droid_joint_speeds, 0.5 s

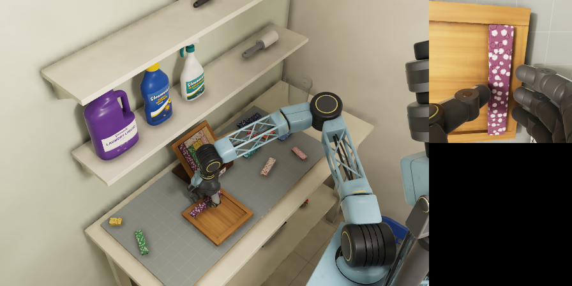R joints 53 74 82 113 -84 75 70, 698 -11 61, 12 -3 -99, 97 -20 12, 28, tips 0 -24 174, 30 26 178, 0 27 178, -30 27 178. Torso joints 456. Base. Camera 25 853 1494, 41 -57 -71, -83 -56 -3

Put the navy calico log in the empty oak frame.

[0.01, -0.03, 0.02, 0.00, 0.04, 0.01, -0.01, 0.77, 0.000, -0.012, 0.004, 0.000, 0.002, 0.000, 0.000, 0.000, 0.000, 0.000, 0.000, 0.000, 0.000, 0.000, 0.000, 0.000]
